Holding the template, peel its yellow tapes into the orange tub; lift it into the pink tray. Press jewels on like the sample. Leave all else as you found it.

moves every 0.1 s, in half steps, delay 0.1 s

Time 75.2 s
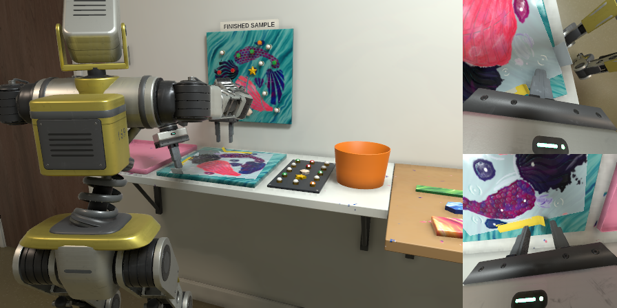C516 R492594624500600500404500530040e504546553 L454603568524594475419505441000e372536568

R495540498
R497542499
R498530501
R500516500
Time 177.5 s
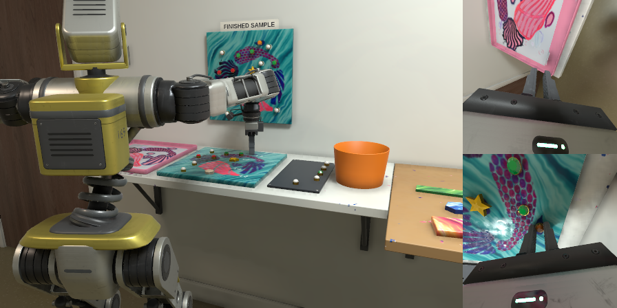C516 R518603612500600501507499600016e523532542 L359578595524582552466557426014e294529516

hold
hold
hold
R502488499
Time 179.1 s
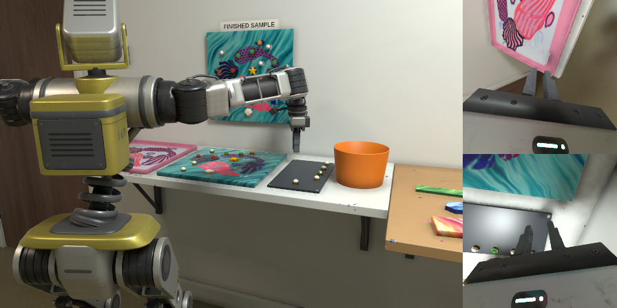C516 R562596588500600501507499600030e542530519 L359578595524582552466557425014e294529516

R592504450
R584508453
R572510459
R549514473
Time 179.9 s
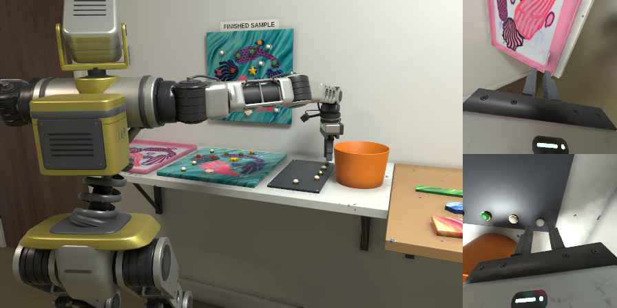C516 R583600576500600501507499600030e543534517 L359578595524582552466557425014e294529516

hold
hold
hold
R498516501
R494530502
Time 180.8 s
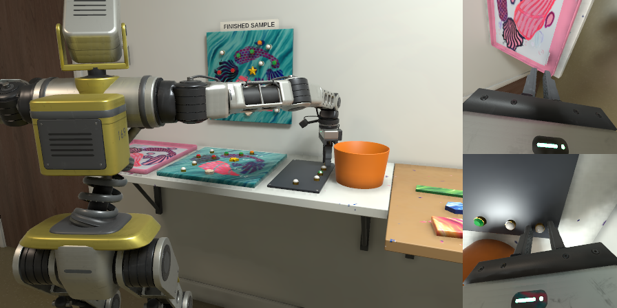C516 R582605577500600501507499600030e543536518 L359578595524582552466557425014e294529516

R500500500500500500470
hold
hold
hold
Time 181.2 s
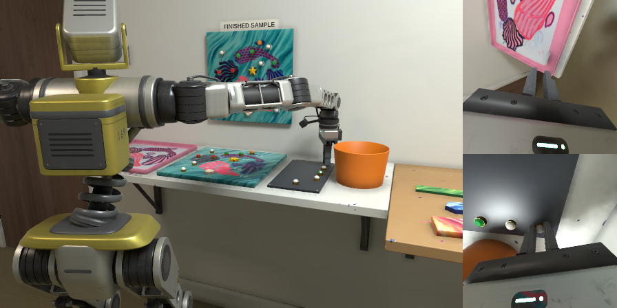C516 R582605577500600501507499600016e543536518 L359578595524582552466557425014e294529516

R500496500
R500474500e500482500 Le500500500
R496452502
R468448507
R437460516
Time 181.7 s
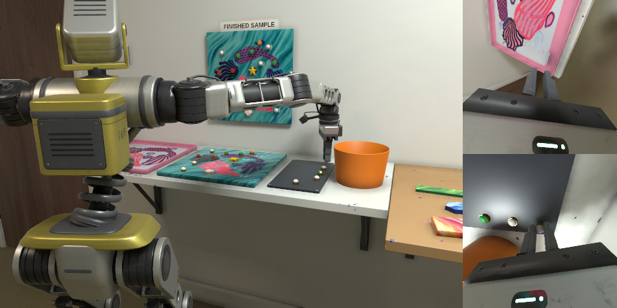C516 R582600577500600501507499600016e543533517 L359578595524582552466557425014e294529516

R414476522
R402490524
R397496524
R398496526
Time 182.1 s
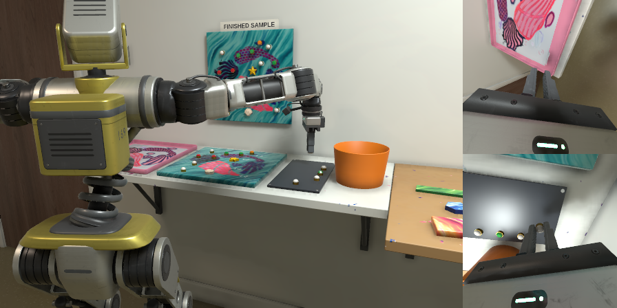C516 R565594581500600501507499600016e545529512 L359578595524582552466557425014e294529516

R396498527
R396498527e489488524
R398498526e485484530
R398496526e482486534
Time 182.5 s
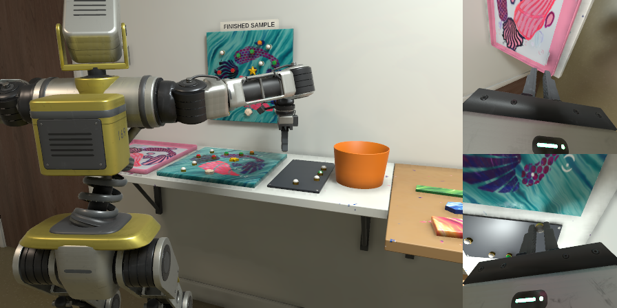C516 R543594586500600500507499600016e543527515 L359578595524582552466557425014e294529516

R397498524e479488537
R400498525
R412500522
R429504517
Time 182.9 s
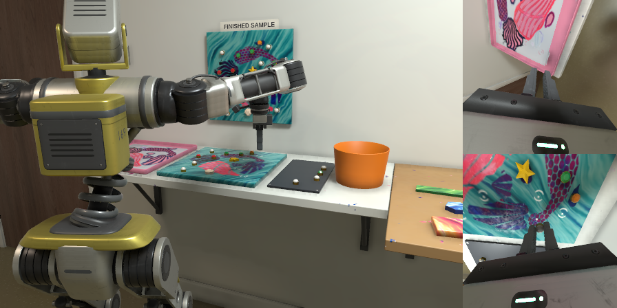C516 R522593592500600501507499600016e539524523 L359578595524582552466557425014e294529516

R461512510
R486518504
R500516500
R500508500
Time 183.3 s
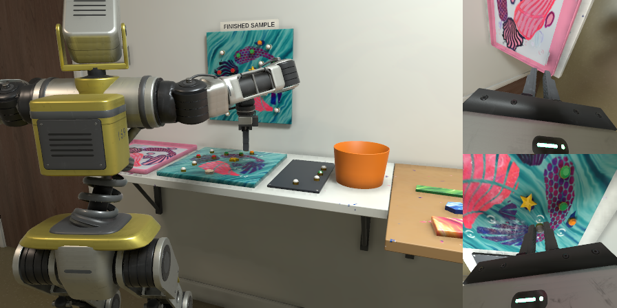C516 R512595594500600500507500600016e536524527 L359578595524582552466557425014e294529516

R500504500
hold
hold
hold
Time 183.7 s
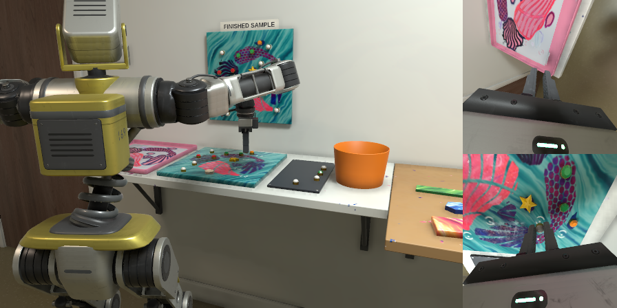C516 R512596594500600501507499600016e536525527 L359578595524582552466557425014e294529516

R502522499
R502542499
R500542500
R500526500
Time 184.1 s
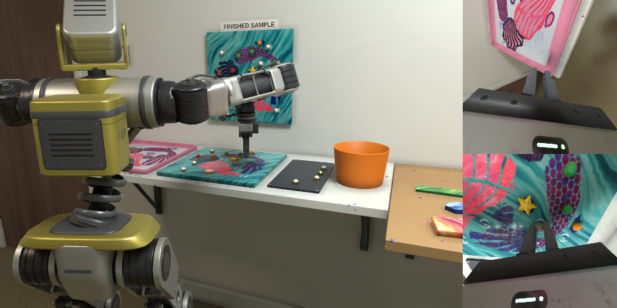C516 R512602594500600500507500600016e536527528 L359578595524582552466557425014e294529516

R500512500
hold
hold
R500510500500500500514
hold
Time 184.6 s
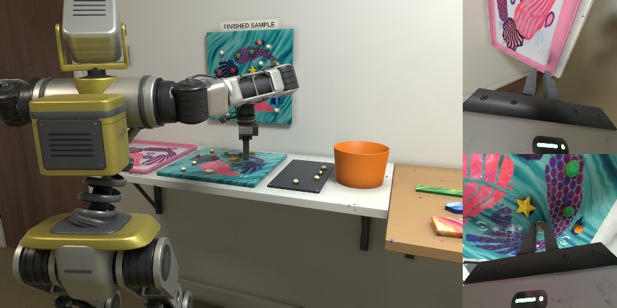C516 R512603594500600501507499600016e536528528 L359578595524582552466557426014e294529516

hold
hold
R500490500
R500466500
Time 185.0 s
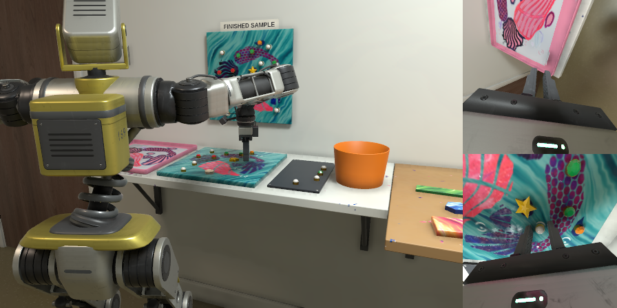C516 R512604594500600500507500600030e535528529 L359578595524582552466557425014e294529516

R510452483
R526460450
R541478424e543490423
R550492413
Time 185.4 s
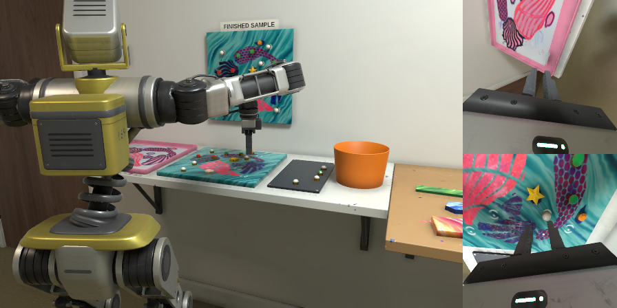C516 R516596587500600501507499600030e539526523 L359578595524582552466557425014e294529516

R550500409
R550502407
R550502409
R550502409
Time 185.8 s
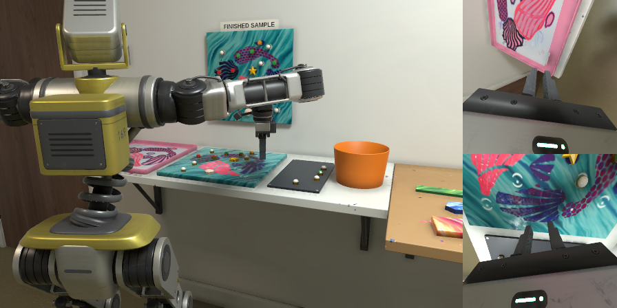C516 R528596566500600501507499600030e549530497 L359578595524582552466557425014e294529516

R550502409
R550500409
R550502409
R550506409e482548406
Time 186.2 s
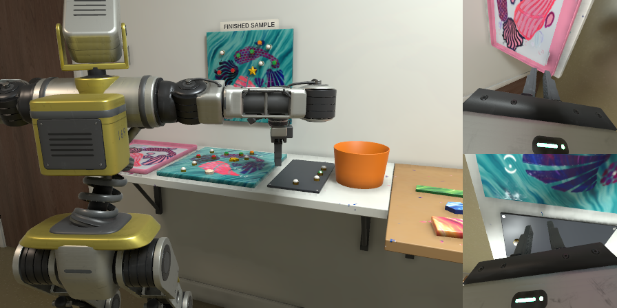C516 R539596546500600501507499600030e549539474 L359578595524582552466557425014e294529516

R546508415e477544414
R539510429e476532428
R527514451e482520458
R512518477
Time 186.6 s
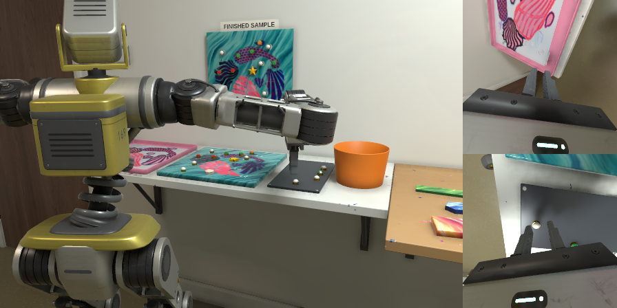C516 R547598532500600501507499600030e546546461 L359578595524582552466557425014e294529516

R502518495
R500512500
R501506502
hold
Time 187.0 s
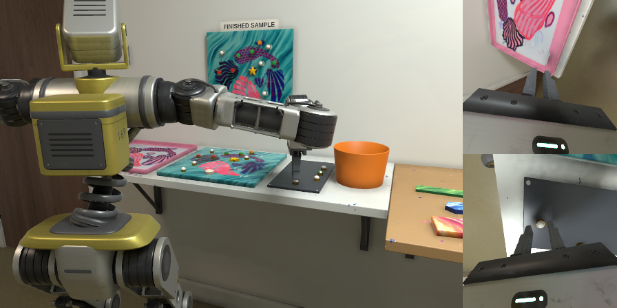C516 R547601530500600501507499600030e544547458 L359578595524582552466557425014e294529516

hold
R498500501
hold
R500510500
R503526501
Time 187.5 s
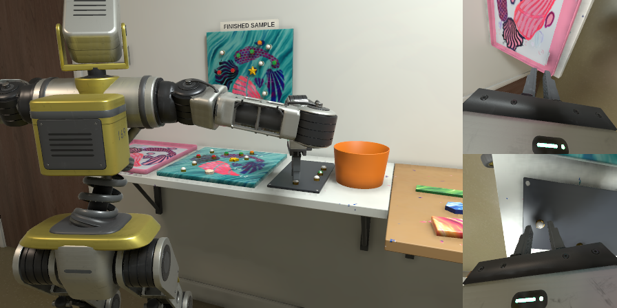C516 R547601531500600501507499600030e545547458 L359578595524582552466557425014e294529516

R505528502
hold
R500502500
hold
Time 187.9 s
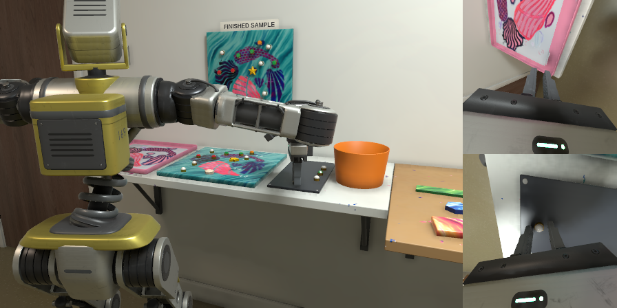C516 R548605531500600501507499600030e545546459 L359578595524582552466557425014e294529516

hold
R500500500500500500470
hold
hold
hold
